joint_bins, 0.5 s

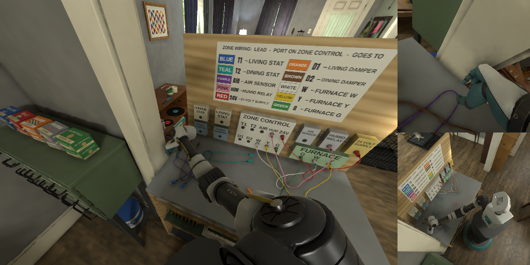R joints 39 13 62 36 -75 -47, 607 -273 902, 0 -1 -100, 77 64 -1, 17, tips 15 24 124, 15 70 125, 6 43 74, -10 40 66, -21 39 60. Torso joints 440. Base. Head -38 39. Camera 61 -57 1554, 61 -47 -63, -61 -79 0

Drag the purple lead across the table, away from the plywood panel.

128 128 127 128 129 128 94 127 116 130 128 141 130 128 128 128 128 128 128 128 128 128 128 128 128 128 128 128
